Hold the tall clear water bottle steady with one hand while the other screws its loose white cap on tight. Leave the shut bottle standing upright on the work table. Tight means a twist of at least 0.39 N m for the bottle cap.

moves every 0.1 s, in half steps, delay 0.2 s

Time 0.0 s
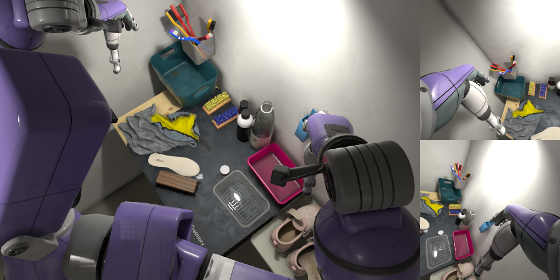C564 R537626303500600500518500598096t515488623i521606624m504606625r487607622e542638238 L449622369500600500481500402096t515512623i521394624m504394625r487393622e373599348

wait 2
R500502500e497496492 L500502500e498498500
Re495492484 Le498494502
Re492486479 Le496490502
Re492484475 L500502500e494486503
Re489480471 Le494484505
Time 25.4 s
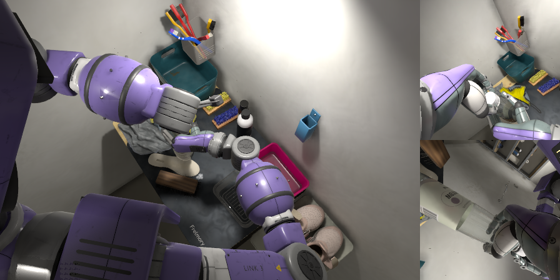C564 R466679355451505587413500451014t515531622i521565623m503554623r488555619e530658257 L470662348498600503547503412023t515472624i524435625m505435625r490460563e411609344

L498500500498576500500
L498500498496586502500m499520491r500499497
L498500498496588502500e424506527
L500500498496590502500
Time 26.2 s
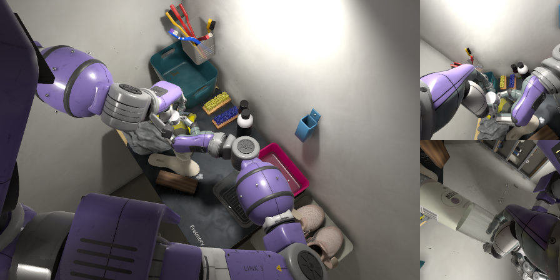C564 R466679355451505587413500451014t515531622i521565623m503554623r488554619e530658257 L470662348497600503450501414023t515473624i525435625m507434625r490458557e388606352

L500500500496530500500
L500500500496522500500
L500500500498520500500e488494499
L498500500498518500500
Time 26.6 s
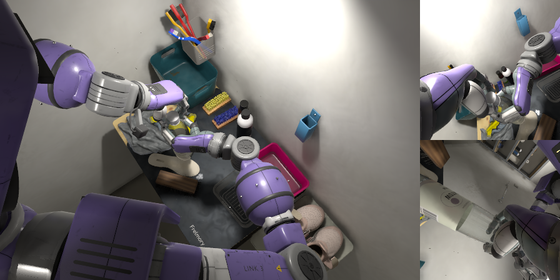C564 R466679355452505587413500451014t515531622i521565623m503554623r488554619e530658257 L469662348497600503423500436023t515473624i525435625m507434625r490458556e379607354

L498500500498518500500
L498502498498520500500
L500500498500520500500
L500500498498520502500
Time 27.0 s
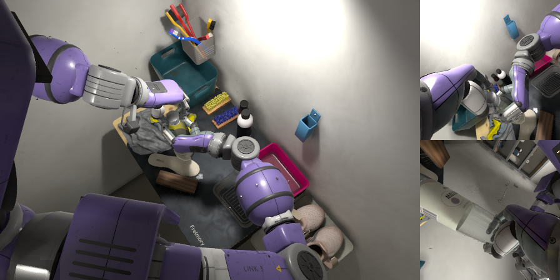C564 R466679355452505587413500452014t514531622i521565623m503554623r488555619e529657257 L469662348498600503416499446023t516473624i525435625m507434625r490458556e376607354

L500500498498520502500
L500498498498520500500
L498498498498520500500
L498500498498520500500
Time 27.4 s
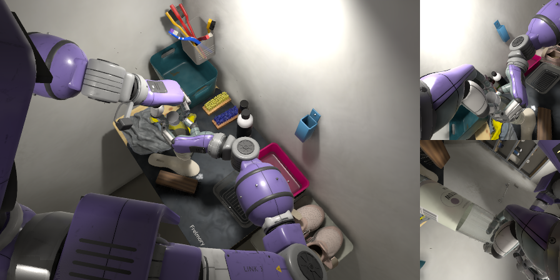C564 R466679355452505588412500452014t514531622i521565623m503554623r488554619e530657256 L469663348497600503408499460023t518473624i525435626m507435625r490458556e374607354

L500500498498520502500
L500500498498520502500t498463483i496521492m499518492r500499499
L500498498498522500500
L498500498498522500500
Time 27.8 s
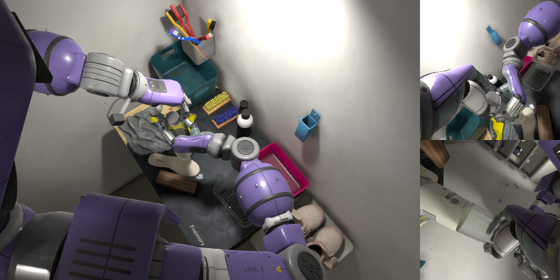C564 R466679355452505588412500452014t514531622i521565623m503554623r488555619e530657256 L469663348498600503404498473023t521473624i524435626m506436625r490458556e373607354

L500500498498522502500t495463484i498522492m500517492
L500500498498520502500
L500500496498520502500
L498500498498522500500t493464484e500498500
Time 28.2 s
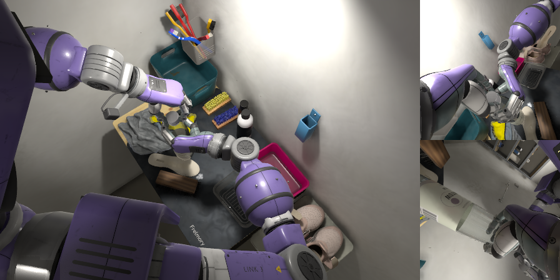C564 R466679355452505588412500452014t514531622i521566623m503554623r488555619e529657256 L469663348498600503401498486022t522472624i523434626m505436625r490457555e372608354

L498500498498522500500
L500498498498522502500t491464484
L500500496498522502500
L500500496498522502500
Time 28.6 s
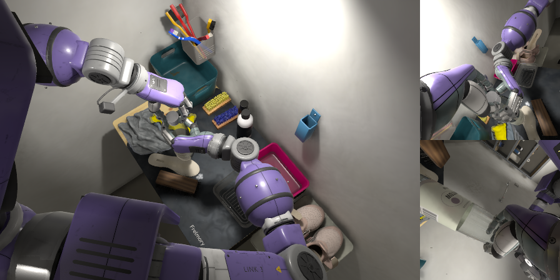C564 R466679355453505588412500453014t514531622i521566623m503554623r488555619e530658256 L469663348498600503400498501022t522472624i525434626m505437625r490457555e372608354

L498500498498522502500t489464484
Ri499482494m501495498r500502502 L498500500498522502500
L498500500498522502500
Rt503521492m501498499r500504502 L498500500500522502500
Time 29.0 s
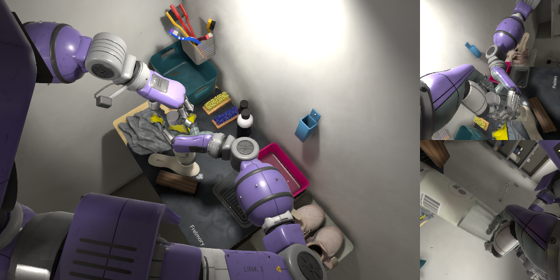C564 R466679355453505588412500453007t514536621i521564623m504551622r488553618e529658256 L469663348498600503401498513022t517472624i525435626m505435626r490457555e372610354

Rr500504501 L498500500500522502500
L498500500500516502500
Rt504521492m500499500r500499500
Rr500497499 Lt491465483m501519491
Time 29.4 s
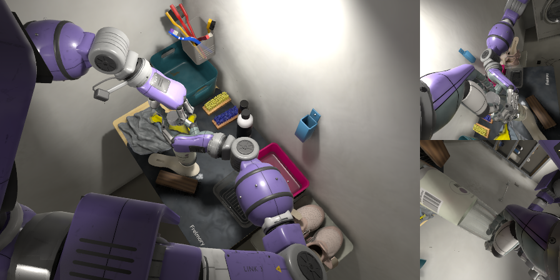C564 R466679355453505588412500453006t514536621i520563622m505550622r488556620e529658256 L469663348499600503404498527022t518472624i525434626m505435625r490457555e374612354

hold
Rm500498499r500501500
L498500500500508504500
L496500500498516504500
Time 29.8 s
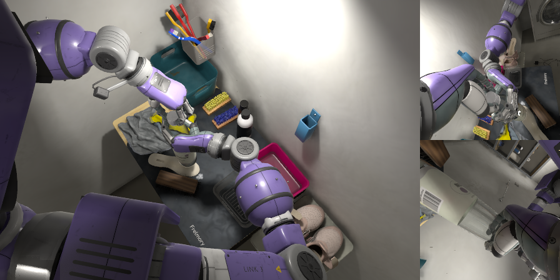C564 R466679355453505588412500453006t514536621i520563622m505551622r488556620e529658256 L469663348499600503405498531022t518472624i525434626m505435625r490457555e374613354

Rr500498500 L498500498498520502500
L498500498500520502500t490464483
L496500500500518504500
Ri500486496r500503501 L496500500500518504500
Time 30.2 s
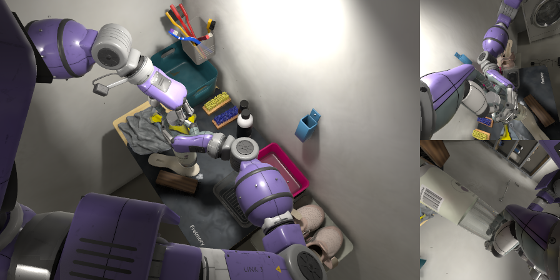C564 R466679355453505588412500453005t514537621i520562622m505550622r488557620e529658256 L469663348499600502407498538023t518472624i525434626m505435625r490457555e375614354

Rr500505501 L496500500500514504500
hold
Rt504520493r500499499
Rr500496498
